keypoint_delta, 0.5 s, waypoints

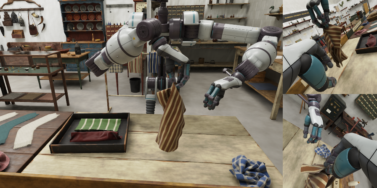R 146 252 759, -1 99 -14, 96 -3 -28, 0, tips 20 49 153, 32 62 155, 5 62 154. L 327 382 825, -41 90 -14, 71 41 57, 30, tips 21 -33 153, 30 -83 154, 6 -83 155. Base. Camera 1402, -1 36 93, 100 2 0

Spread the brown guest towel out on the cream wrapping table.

R500488500496499502504499499t504525490i496483493m501492496 L516531464447477542464475515t500500500i500500500m500500500 B500500500
